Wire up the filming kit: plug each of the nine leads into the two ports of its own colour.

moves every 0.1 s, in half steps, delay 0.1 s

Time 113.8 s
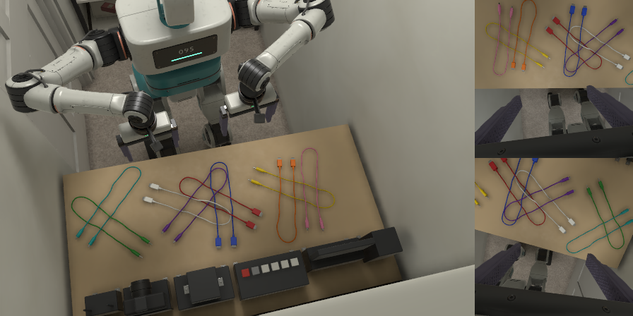C568 R454792375500600500406500465128e382738390 L522780392500600500406500465128e567725451

hold
B500500504
B500500513
B500500525
L502500502 B500500537
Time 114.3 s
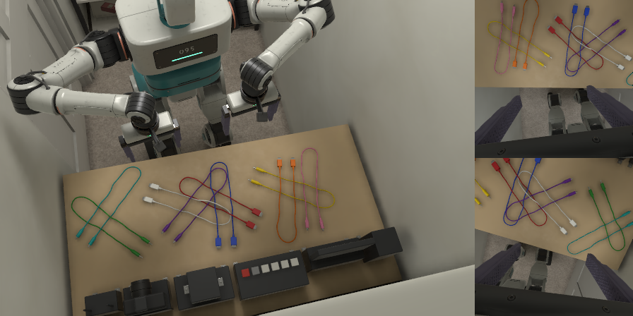C568 R458792375500600500408500462128e385738387 L526780394500600500408500462128e568725455

R502500500 B500500549
B500500558
R502500502 B500500565
R502500502 L502500502 B500500571
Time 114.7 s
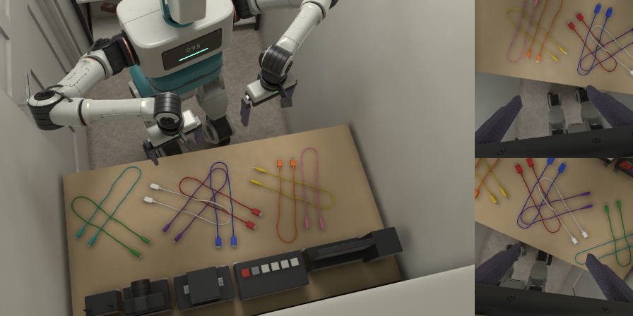C568 R477792375500600500415500447128e403738375 L541780406500600500415500447128e572725473

B500500574
B500500575
B500500574
B500500571
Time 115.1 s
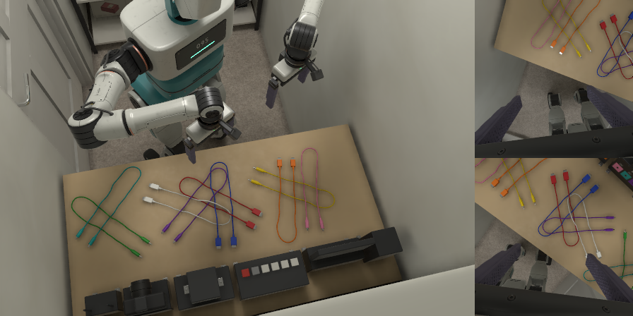C568 R502792382500600500430500429128e430738365 L557780426500600500430500429128e572725499

B500500566
B500500559
B500500549
L500500498 B500500538
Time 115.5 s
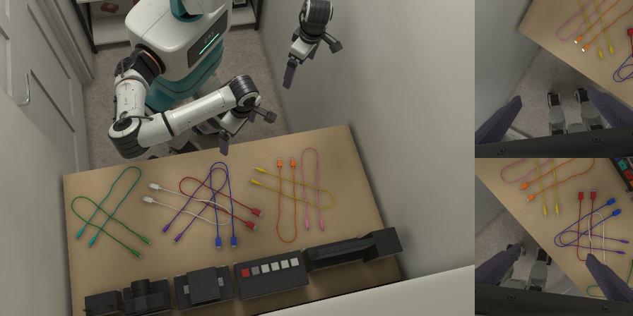C568 R520792390500600500444500417128e453738360 L566780444500600500444500417128e568725518

R498500498 B500500526
L498500498 B500500514
R498500498 L497500496 B504500504
B517500500
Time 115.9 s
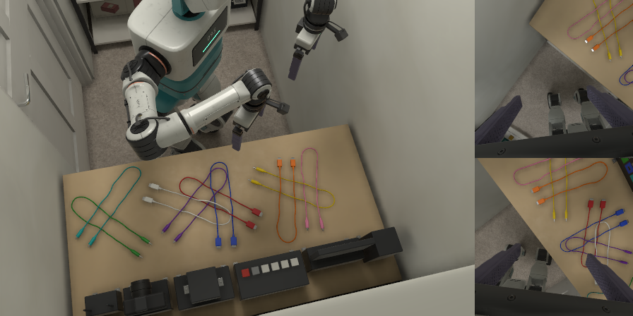C568 R525792393500600500448500414128e459738360 L568780449500600500448500414128e566725523

B532500499
B542500500
B540500500
B528500500
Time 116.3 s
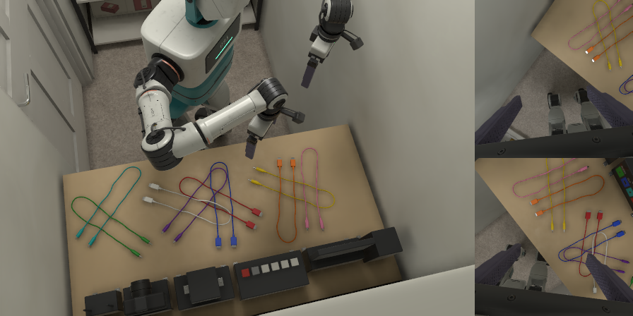C568 R539793384500600500448500414128e472738351 L582781440500600500448500414128e580725514

B511500499
B501500494
B498500483
L500500500 B499500471
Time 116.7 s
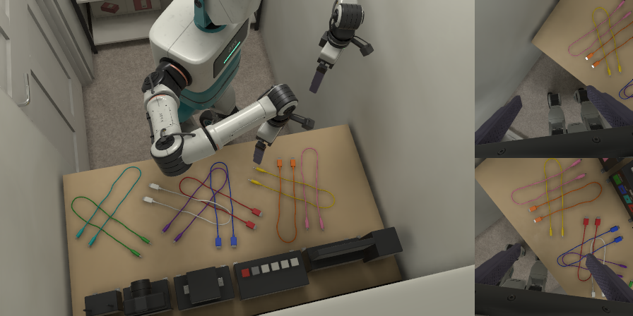C568 R539792382500600500446500416128e472738350 L583780437500600500446500416128e583725510

B499500461
R498500498 L500500498 B500500452
B500500443
L498500498 B500500435
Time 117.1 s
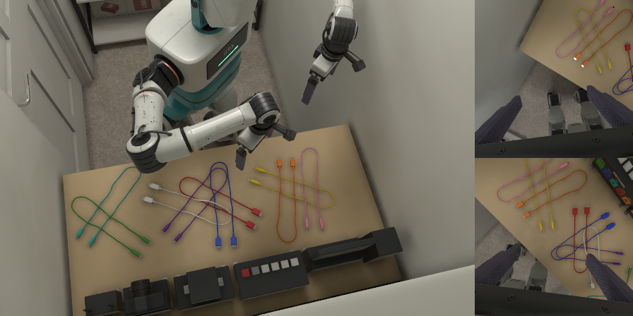C568 R525792375500600500435500424128e454738353 L576780422500600500435500424128e587725495

R500500498 B500500430
B501500426
B501500423
L500500498 B500500422
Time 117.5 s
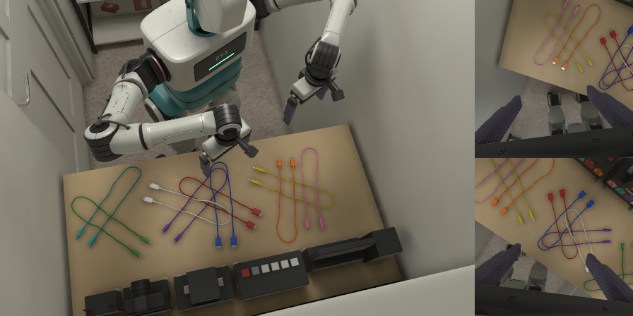C568 R501792367500600500419500441128e427738361 L562780402500600500419500441128e589725471

B500500423
B500500426
B500500430
B500500436
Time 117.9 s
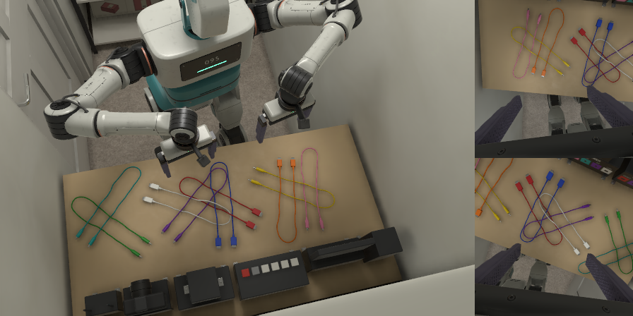C568 R476792365500600500408500461128e403738376 L543780385500600500408500461128e585725446

B500500443
L502500502 B500500452
B500500462
B500500472
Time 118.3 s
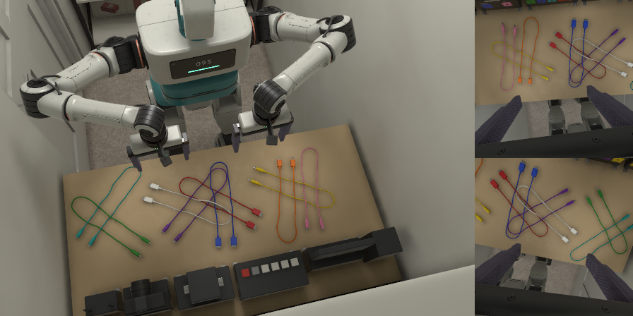C568 R459792367500600500403500475128e389738389 L529780376500600500403500475128e579725431

R502500500 B500500483
R504500499 L502500500
hold
hold
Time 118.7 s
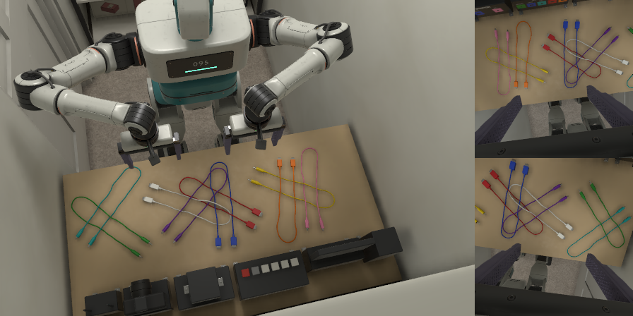C568 R456792367500600500402500478128e386738392 L526780375500600500402500478128e578725428

hold
hold
hold
R502500500500500500467 L500500500500500500467
R504502497500504498500
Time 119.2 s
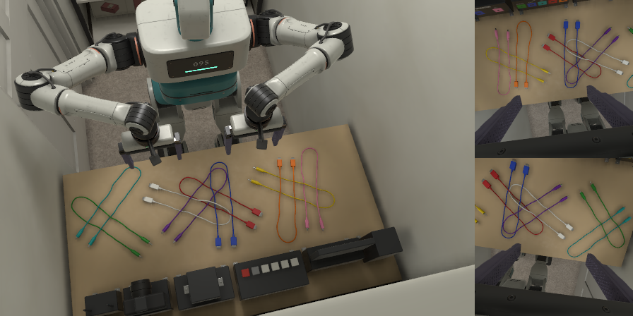C568 R457792367500600500402500478128e387738392 L526780375500600500402500478128e578726428

R511506494501510496460 L500500500500500500460
R530516486506524487460 L500500500500500500460
R553524477509538479460 L500500500500500500460
R570532464512552472460 L500500500500500500460
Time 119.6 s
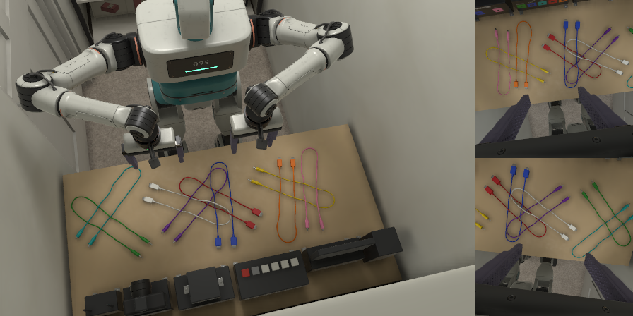C568 R461795365507600503401507491101e388740390 L526780375500600500402500478077e578726428

R579536457518562469460 L500500500500500500464
R583536455522568469460e515524480
R582532453524568469460e514524482
R578530451528568468460e511530480 L496504503503498504500
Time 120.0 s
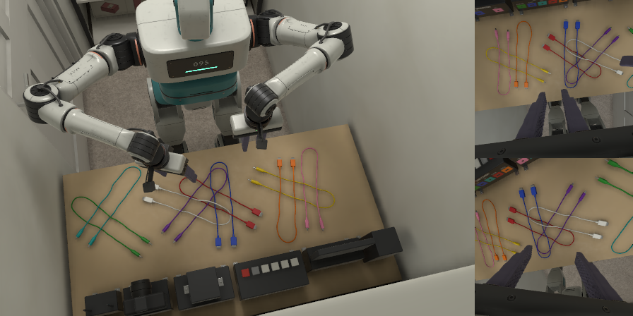C568 R479803356531595508412526539063e392745385 L526780375500600500402500478030e578726428

R574530450530568468478 L487510506505494507500
R572528448532566467500 L467522510513482519500
R568524449536564469500 L448530515522472529500
R564522449538562469500 L430532521533462538500
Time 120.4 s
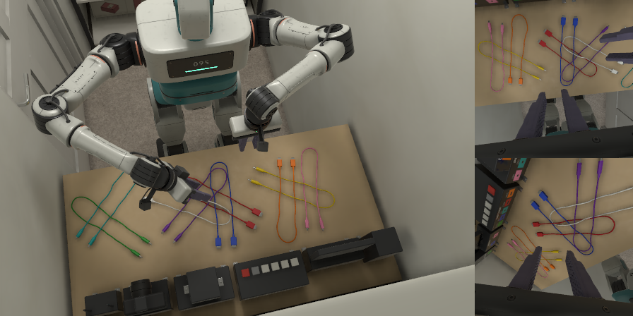C568 R495809346556583508449527582030e395754380 L521784377490599506405492468030e580729425

R562518447540560466500 L418530523540452545500
R556514448542558466500e505538489 L414520522546448544500e520546481
R552510451544558464500e505534491 L418508519550448540500
R546502451545556462500e503542492 L423494512553450537500
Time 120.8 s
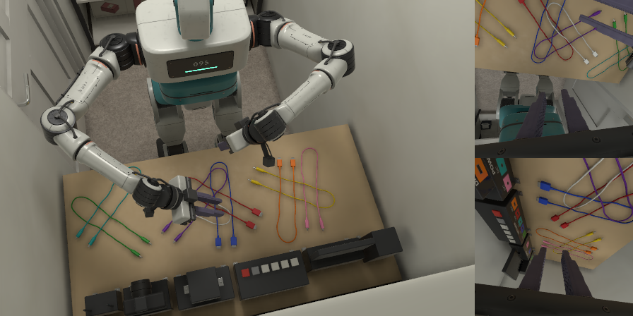C568 R508813334576565502495503600030e397762378 L503789381454585526428481433030e583739421

R542496454545552460500 L426486508557452535500
R538488455545548460500 L432478501559452533500
R530480456547546457500 L435470497563454530500
R525470458548544453500 L440464490564458528500e507536489
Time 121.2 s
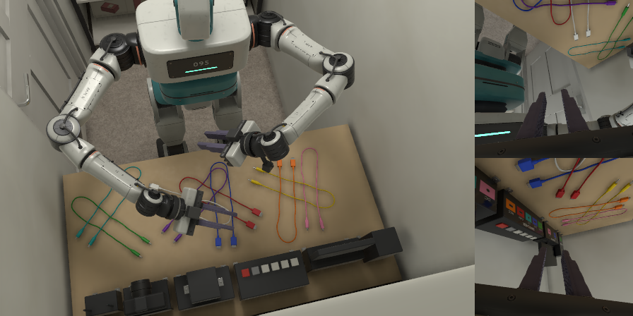C568 R517811324590542489528464589030e397773377 L487785382424556534461503408030e586750417

R517464461548542451500 L444462485566462526500
R507458463546542451500 L444456485570466523500
R499452466546540451500 L446450485572468523500
R492450469548538451500 L446448485573472520500e497526490
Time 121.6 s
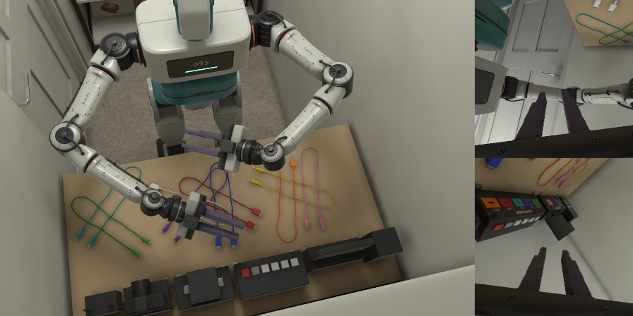C568 R520803316594516469532425558030e394784378 L475776379408523531482546413030e587757415

R482454472550536451500 L446446485575476520500e492520489
R473460477552534451500 L440442492577482518500e490516489
R467468482552534453500 L437438500579486516500e489512489
R462482487554534454500 L433438509580488511500e487506490
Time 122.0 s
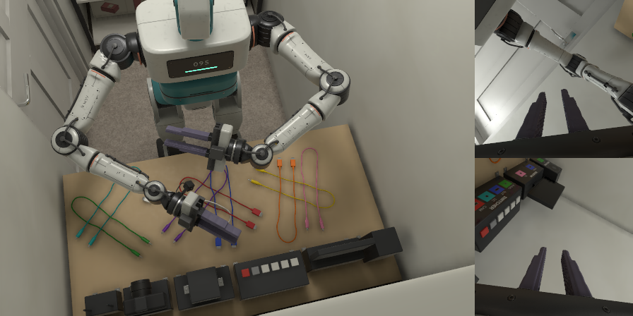C568 R516794310585500447510402516030e392796382 L462764377402494520485585450030e584760412

R457494492555534456500 L433442515580488508500e487500492
R451506496555534458500 L441456510579486504500e491498495
R447518499557534458500 L453472498579480502500e497512496
R444530503557534456500 L477492477571474501500
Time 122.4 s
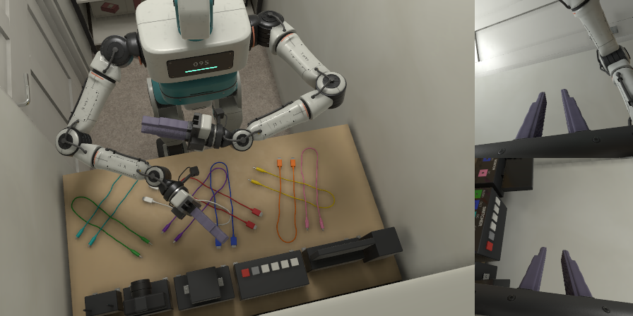C568 R505793309568502427477406475030e391807387 L448753379402482501482598506030e582761411

R441540508555536456500 L499510460563470502500
R435548511551538457500e506550529 L514520452551470501500
R431552513549542455500e508548531 L522526453538474501500
R426552518547544455500e515552534 L530528450534476501500
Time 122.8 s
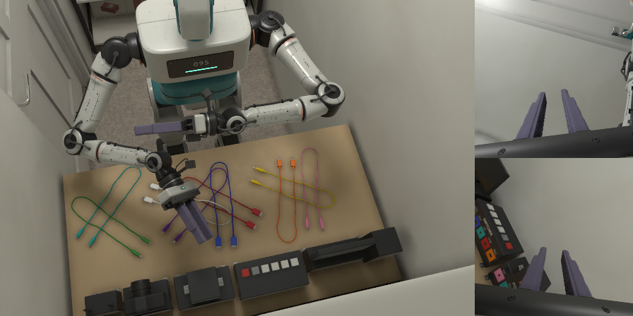C568 R492803311549516414439436453030e392818394 L448755371404486474476587544030e583781411

R423554524545548456500e519552536 L539532444535472503500
R419554529538550455500e521552540 L556540434537466507500
R417550531532552455500e521550540 L572550422542458511500
R426544532527548462500e521542536 L586560420544454512500
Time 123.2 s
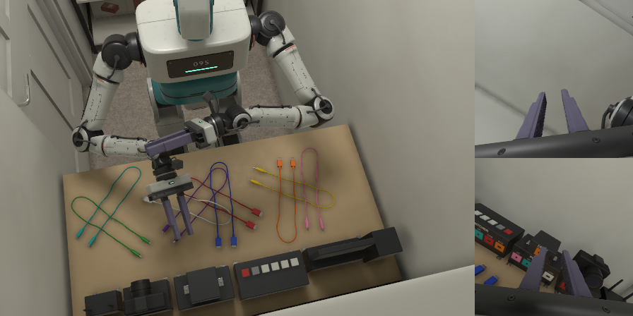C568 R474814316525532409409477467030e396830403 L459763358414493450461571559030e580803415

R441534528520540469500 L597566423544452512500
R462520519511526480500 L604568432540452515500
R481510509505514491500 L607568441536452515500
R492504503 L612570449532452516500
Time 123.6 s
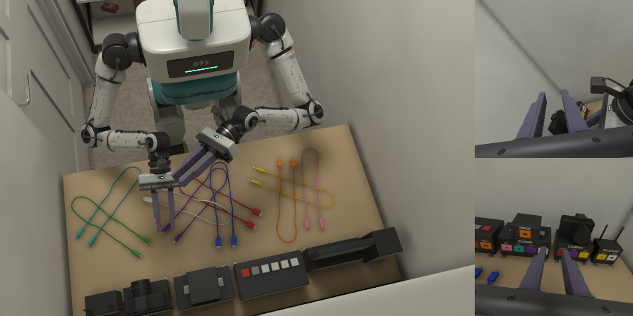C568 R463821322510540409401500489030e398835408 L481777342436506423433545559030e578818423

L616570458530452516500
L617570468528452516500
L618570478526452515500
L619570488522452515500
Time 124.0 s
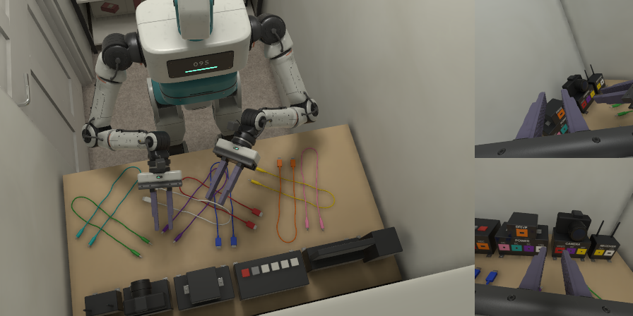C568 R462821322509541409400500491030e399835408 L506793334465519408411524538030e577827432

L621568498520452515500e501528540
L622566508518450514500e503524538
L621562516516450512500
L620560524514452512500
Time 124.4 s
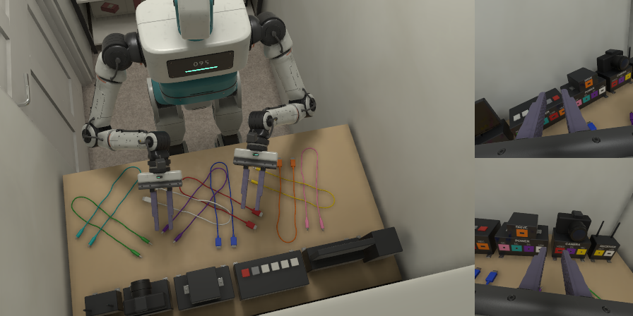C568 R462821322509541409400500491030e399835408 L533808335497531405401509506030e577834441

L617556533512452513500
L602546535509456509500
L579534532507466505500
L549522522503478504500
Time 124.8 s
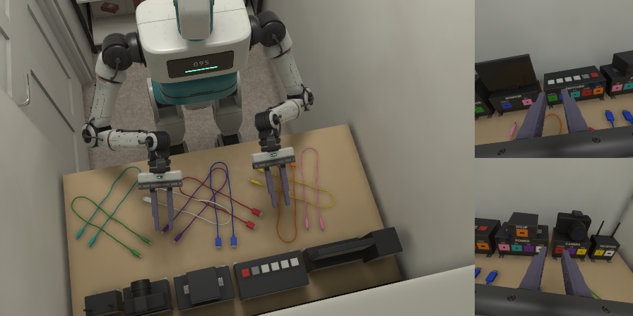C568 R462821322509541409400500491030e399835408 L557819342525539412404501473030e577838450

L526510511500488502500
L508504503
hold
hold
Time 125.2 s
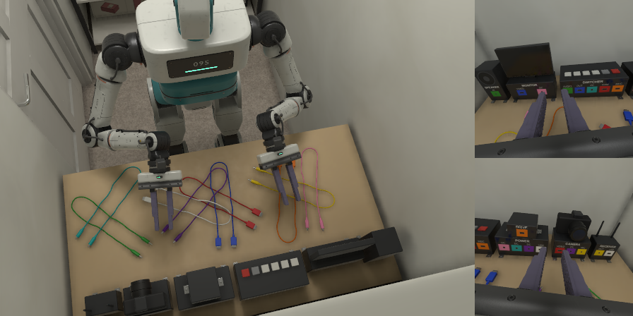C568 R462821322509541409400500491030e399835408 L562821345531540414406500465030e577839451

hold
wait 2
R506504503504498499500 L497502506502500500500
R517510510512494500497 L494508519504500501500
R541524523527484504500 L489518542506502503500e511504525
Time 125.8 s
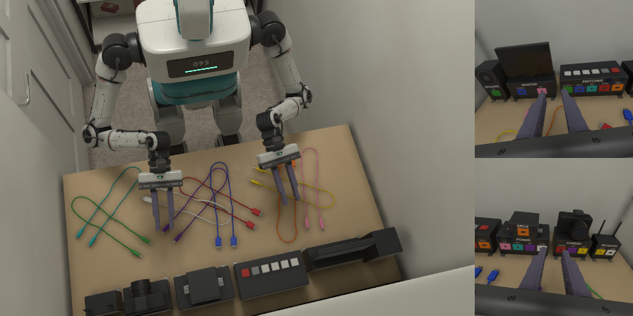C568 R464822323510544411401500489030e400834407 L561822346531542415406500466030e576839452

R566538538543474508500 L486528562508504503500
R584546551556466513497 L483532573510504503500
R593550560563460518494 L483532569510504503500
R593552564564460524500 L488522548508502503500
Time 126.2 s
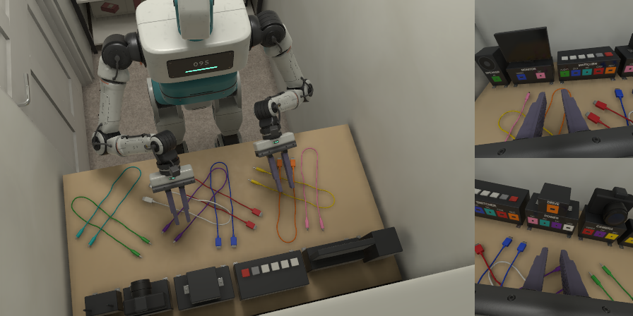C568 R481832333523576439406500465021e413830396 L558828361528548417405500469030e579841462

R591548564560460528500e580438435 L495512525
R581542560554462529500e560420434 L499506510502500500500
R561534550544470526500e549422447
R539522533529480518500e534446467
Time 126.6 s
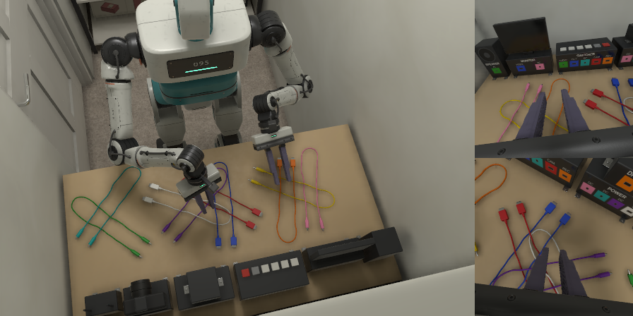C568 R498841346514597479420499441021e429815383 L557830364527550418405500469030e579841465

R520510515515490508497e518470483
R509504505506496501500
hold
R500502500
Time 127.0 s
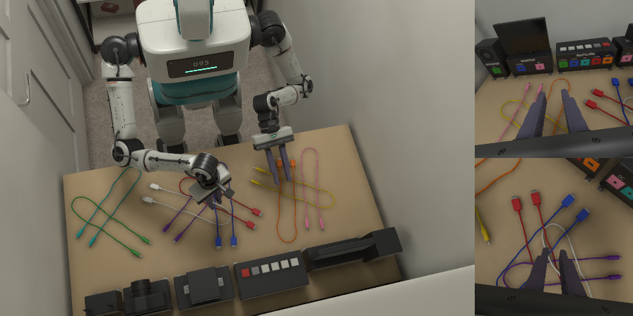C568 R501842349511599487423500437021e432811381 L557830364527550418405500469030e579841464

hold
hold
hold
hold
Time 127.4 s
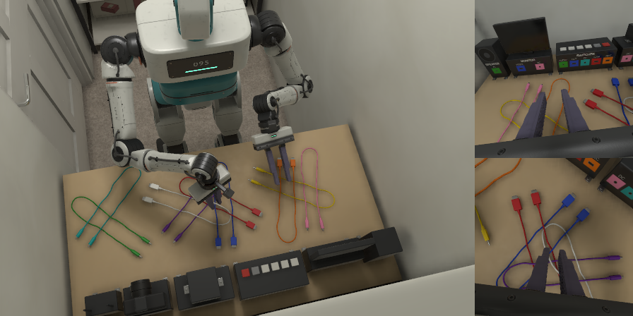C568 R501842348511598487423500437018e431811381 L557830364527550418405500469030e579841464

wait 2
B500500503
B500500510
B500500520
B500500530
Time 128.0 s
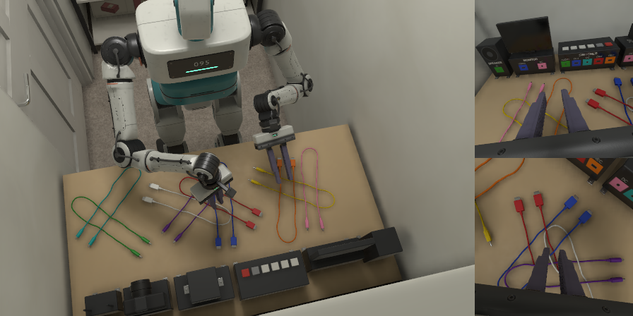C568 R505842349512598487425500434018e434811380 L560830367530550419406500466030e579841467

B500500540
R502500502 B500500549
L502500502 B500500557
B500500564
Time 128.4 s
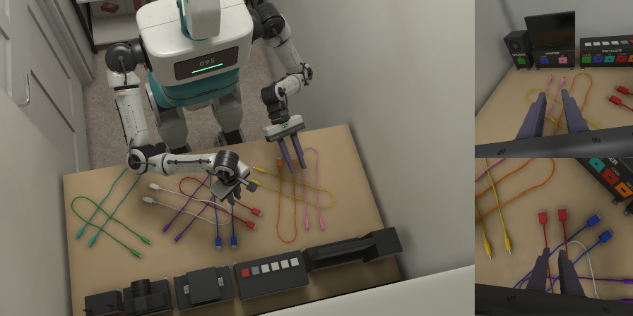C568 R523842354513598489435500424018e449811374 L575830380541550424412500453030e579841482

R502500500 B500500570
B500500574
B500500577
L500500502 B500500578
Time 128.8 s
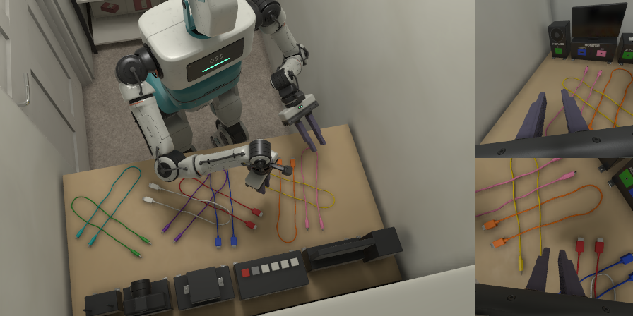C568 R549842367515598492453500412018e472811370 L594830403557550435425500434030e575841504

B500500578
B500500577
B500500575
B500500571
